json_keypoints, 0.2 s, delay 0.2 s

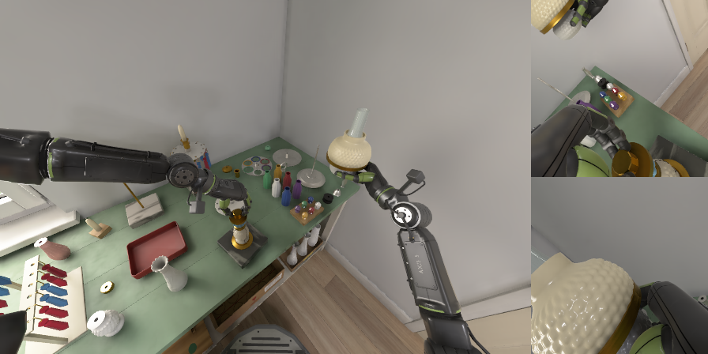R 563 -253 291, 56 82 -11, 83 -56 0, 72, tips 14 5 124, 23 92 125, 5 93 125, -10 43 56, -22 41 51. L 437 93 204, -1 -1 -100, -37 93 0, 21, tips 15 -28 124, 24 -64 125, 6 -64 126, -10 -43 56, -22 -41 51. Base. Head 1 43. Camera 107 0 667, 73 1 -68, 1 -100 0
{"right": {"points": [495.9, -351.3, 304.4, 524.9, -226.8, 291.0, 600.9, -278.5, 291.1], "thumb": [13.7, 5.3, 124.2], "index": [22.5, 91.7, 125.4], "middle": [5.0, 92.8, 125.4], "ring": [-10.0, 42.9, 56.2], "little": [-22.1, 41.5, 50.8]}, "left": {"points": [438.0, 94.0, 324.2, 429.9, 112.2, 204.1, 444.8, 74.2, 204.3], "thumb": [14.8, -28.4, 124.0], "index": [24.0, -64.3, 124.8], "middle": [5.5, -64.0, 125.9], "ring": [-10.1, -42.5, 55.9], "little": [-22.0, -41.4, 51.3]}, "base": [0.0, 0.0, 0.000], "head": [0.012, 0.750]}

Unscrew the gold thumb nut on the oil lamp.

{"right": {"points": [495.2, -352.5, 306.3, 530.7, -232.4, 292.8, 594.0, -275.4, 293.0], "thumb": [18.9, 61.4, 107.3], "index": [20.0, 61.9, 122.4], "middle": [6.2, 61.7, 119.3], "ring": [-10.6, 42.1, 56.6], "little": [-21.8, 41.5, 50.8]}, "left": {"points": [437.4, 92.3, 324.8, 428.6, 102.4, 204.8, 445.0, 81.9, 204.7], "thumb": [16.0, -42.5, 120.5], "index": [22.7, -58.3, 123.0], "middle": [5.5, -55.9, 122.9], "ring": [-10.6, -42.1, 56.4], "little": [-21.6, -41.5, 51.6]}, "base": [0.0, 0.1, 0.000], "head": [0.011, 0.748]}
